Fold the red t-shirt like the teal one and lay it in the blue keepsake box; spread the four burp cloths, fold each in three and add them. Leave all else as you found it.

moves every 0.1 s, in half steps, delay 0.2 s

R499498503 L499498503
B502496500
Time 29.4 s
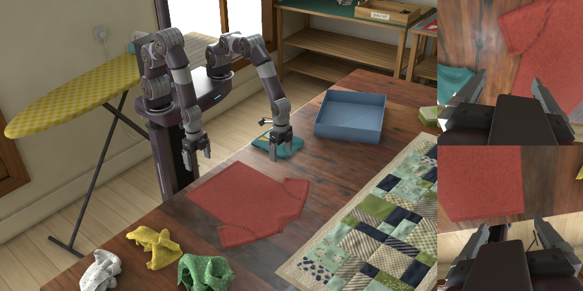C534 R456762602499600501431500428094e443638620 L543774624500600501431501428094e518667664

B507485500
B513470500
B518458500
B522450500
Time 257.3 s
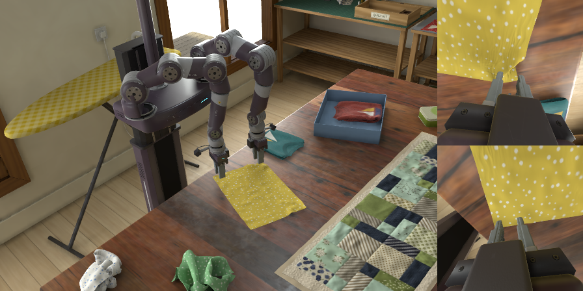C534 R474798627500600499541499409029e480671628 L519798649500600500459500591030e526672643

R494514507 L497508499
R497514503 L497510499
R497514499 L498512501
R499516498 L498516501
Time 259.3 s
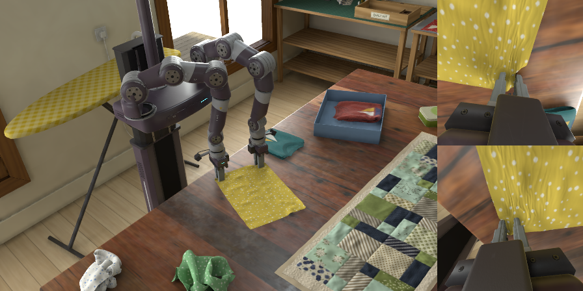C534 R474805627500600500542500409012e481678627 L520804647500600500458500591011e525678642

R499504492500500500494 L501502493500500500495
R499504492500500500495 L503502492
hold
hold
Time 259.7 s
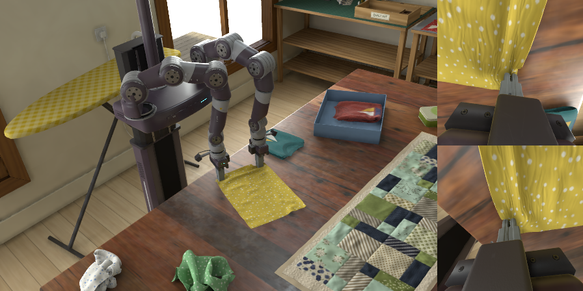C534 R475805626500600500542500409003e481678626 L520804646500600501458499591003e525678641

hold
L499502498
hold
hold
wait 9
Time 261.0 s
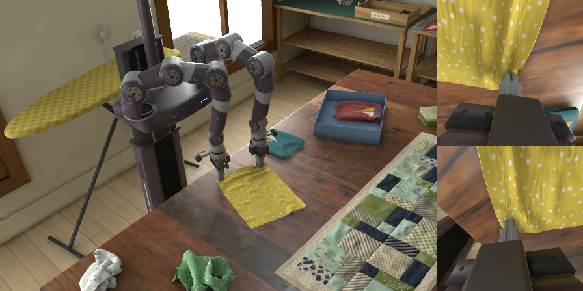C534 R475805626500600500542500409000e481678626 L521804646500600500458499591003e525678641

hold
hold
hold
hold
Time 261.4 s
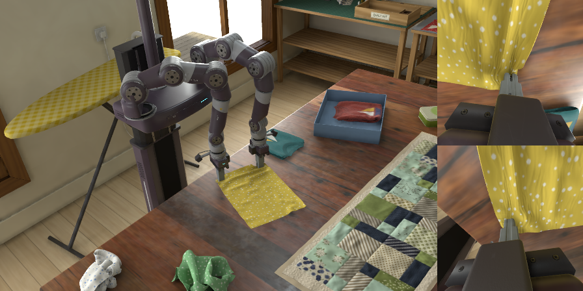C534 R475805626500600500542500409000e481678626 L521804646500600500458499591003e525678641

hold
hold
hold
hold
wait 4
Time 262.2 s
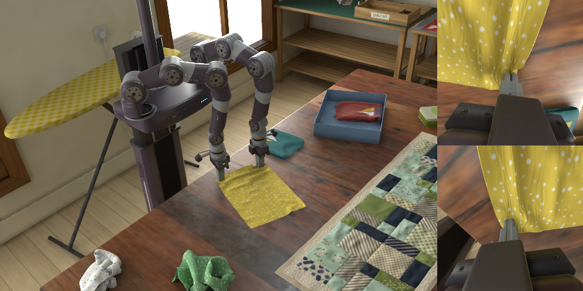C534 R475805626500600500542500409000e481678626 L521804646500600500458499591003e525678641

hold
hold
hold
hold
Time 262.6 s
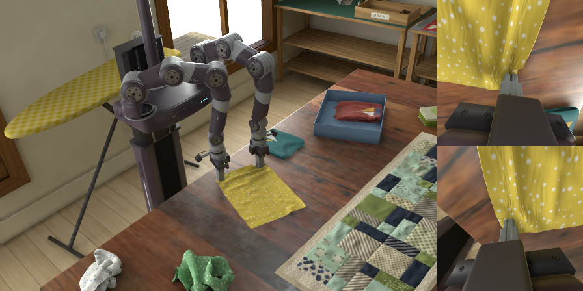C534 R475805626500600500542500409000e481678626 L521804646500600500458499591003e525678641

hold
hold
hold
hold
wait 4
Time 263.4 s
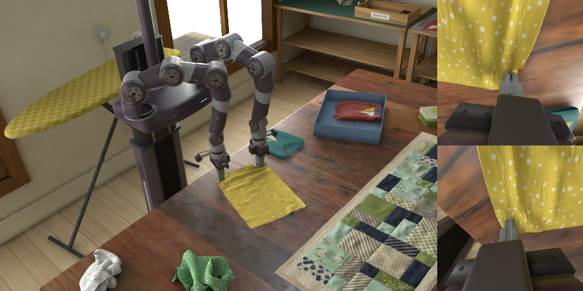C534 R475805626500600500542500409000e481678626 L521804646500600500458499591003e525678641

hold
hold
hold
hold
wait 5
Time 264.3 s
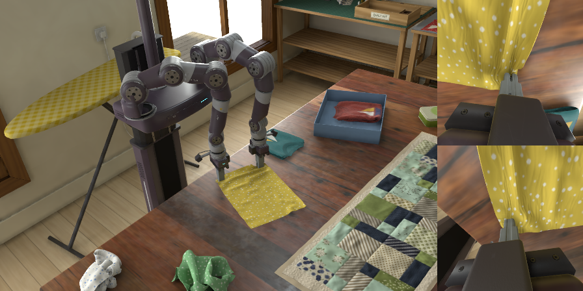C534 R475805626500600500542500409000e481678626 L521804646500600500458499591003e525678641

hold
hold
hold
hold
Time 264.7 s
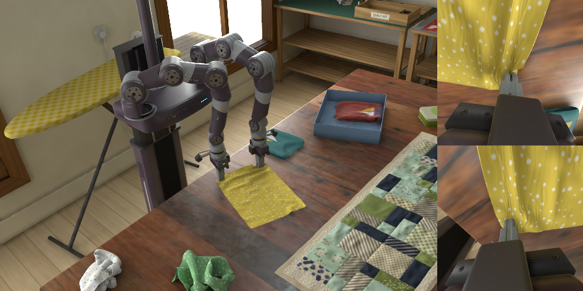C534 R475805626500600500542500409000e481678626 L521804646500600500458499591003e525678641

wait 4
R495494498
R495482498500500500518
R497478499
R500478500500500500527
R498484501
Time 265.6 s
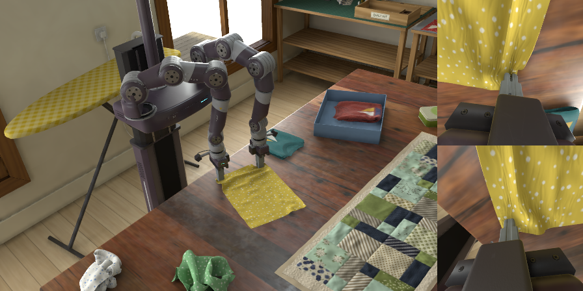C534 R475803626500600500542500409018e481675626 L521804646500600501458499591003e525678641

R498488501
R498492501
hold
hold
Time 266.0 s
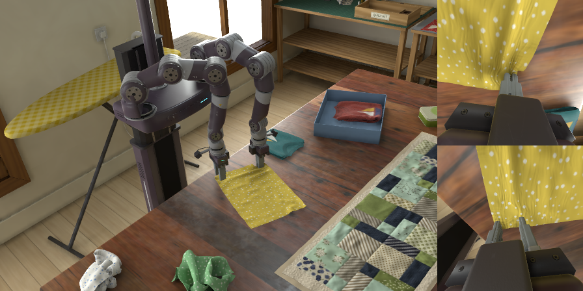C534 R475800626500600500542500409036e480673626 L521804646500600500458499591003e525678641

hold
R497514508500500500504
R496526515
R495526513
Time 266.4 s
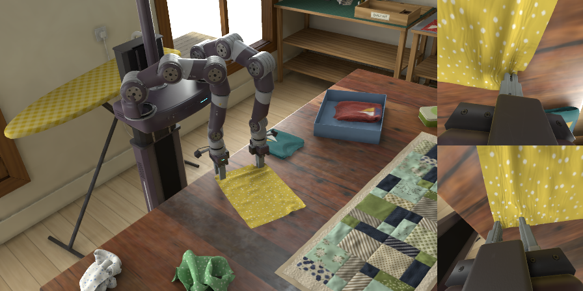C534 R475800626500600500542500409036e480672626 L521804646500600500458499591003e525678641

R498516505
R498510501
R497506499
R497504499
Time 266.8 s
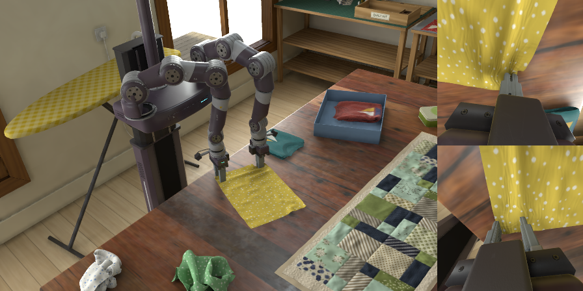C534 R474805628500600500542500409040e481678628 L521804646500600500458500591003e525678641

hold
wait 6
R500502496499500498495
R500504491499500498490
R500504491
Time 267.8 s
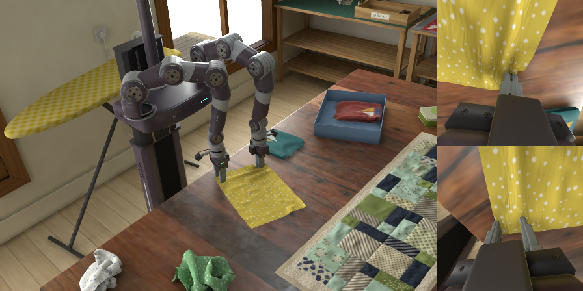C534 R475805628500600500542500409039e481678628 L521804646500600500458500591003e525678641

R501504493500500500497
R502504495
R500502496500500500496
R500502496
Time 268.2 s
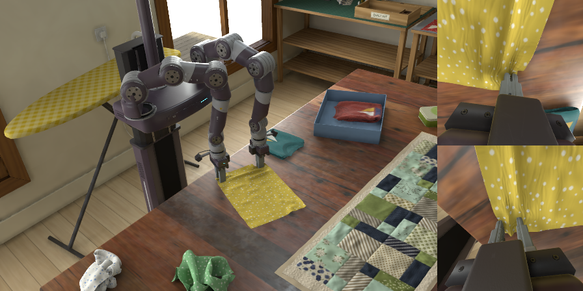C534 R475805627500600500542500409027e481678626 L521804646500600500458500591003e525678641

R499504494500500500496
R501502493
R502502495499500498496
R500502496
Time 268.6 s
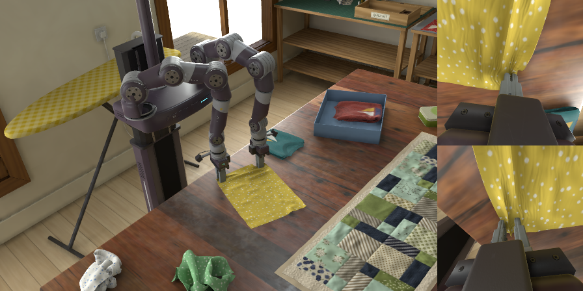C534 R475805626499600500542500409019e481678625 L521804646500600500458500591003e525678641

R500502496500500500496
R500502496500500500500
R502502495500500500494
R501502493499500498494
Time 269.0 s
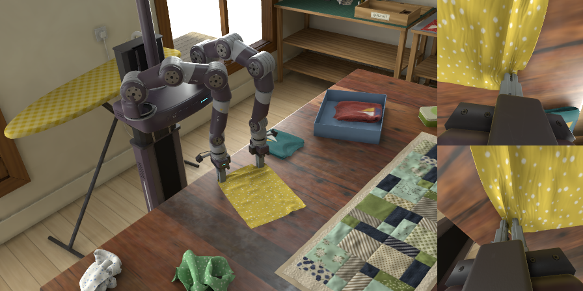C534 R476805625500600500542500409012e481678625 L521804646500600500458500591003e525678641

R499502494
R498502496
hold
hold
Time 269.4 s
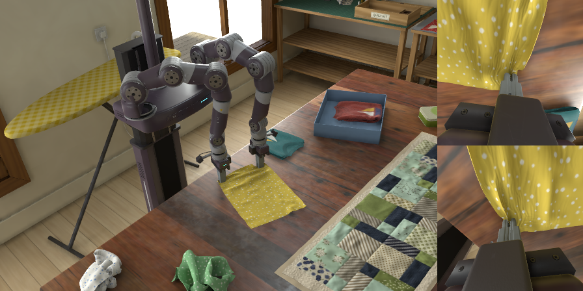C534 R476805624500600500542500409003e481678624 L521804646500600500458500591003e525678641

R497502499500500500500
hold
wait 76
Le493504510
hold
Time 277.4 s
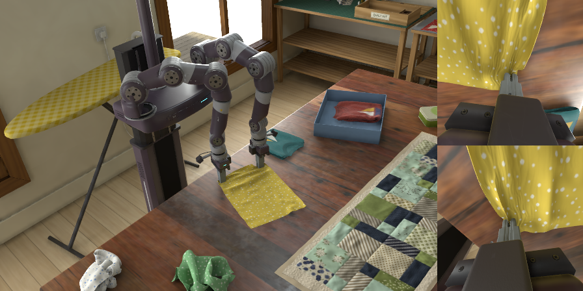C534 R476805624500600500542500409003e481678623 L521804646500600500458500591003e525678641

hold
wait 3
L498502501499500498500
hold
hold
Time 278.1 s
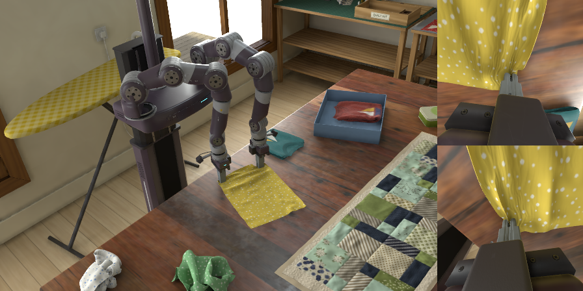C534 R476805624500600500542500409003e481678623 L521804646500600500458500591003e525678642

hold
hold
R500488496 L498484496e482484514
R501472493 L501468493
R504462489 L504460489
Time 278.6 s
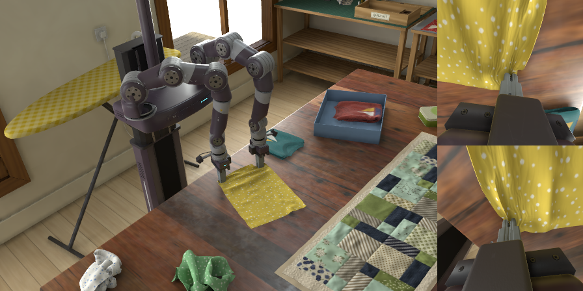C534 R476805624500600500542500409003e481677623 L521804646500600500458500591002e523677643

R503464488 L504460485
R505468482 L506464480
R509470476 L510468474
R511474471 L511472471
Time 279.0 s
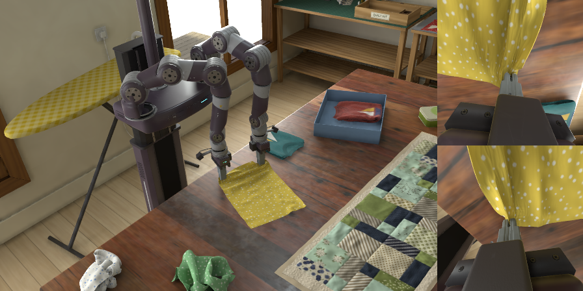C534 R477799622500600500542500409003e480671621 L522797644500600500458500591002e521671643

R511478466 L512474464
R514480463503500503500 L515480460503500503500
R516484462509500505500 L516484458506500504500
R516488458511500504500e507492453 L518488457508500503500e483504490
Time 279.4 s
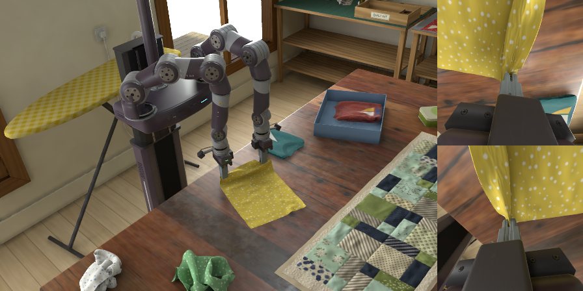C534 R480794616500600500542500409003e479666616 L525791637500600500458500591002e519665642

R516492458511500504500e498498446 L518492457508500503500e484510489
R519496454511500506500e492504442 L515496456506500504500
R520502447512500508500e489514437 L518502457506500504500
R515508436513500510500e486522434 L518506457508500503500
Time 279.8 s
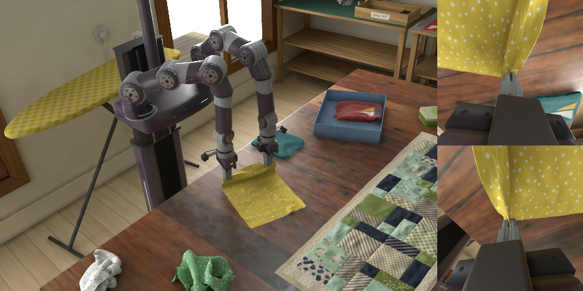C534 R484791608498600507542507409003e480663605 L529789627497600506458493590002e517665638

R512510429512500512500 L518508457508500503500
R508512435509500511500 L515514460507500501500
R511514456510498507500 L514518463505500502500
R512520473509498505500 L510522469506500504500
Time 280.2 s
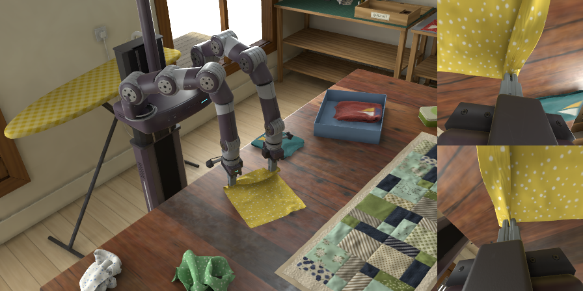C534 R488793598493598516541518410003e477668593 L534790618495599512458487590002e517672634

R511522475509500505500 L511524475506502504500
R507524481511500504500 L509526481506500504500
R506526484511500504500 L506530484508500503500
R504530489511500504500 L503532488507500501500
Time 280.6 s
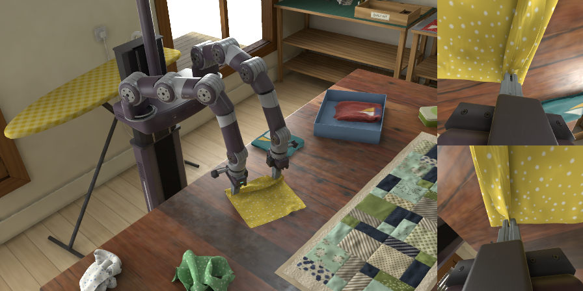C534 R491797592489597524540526412003e476676587 L536795612492598517459481589002e517682631

R501528493509500505500 L501530493505500502500
R499518498505500502500 L501518497503500501500
L498506501
hold
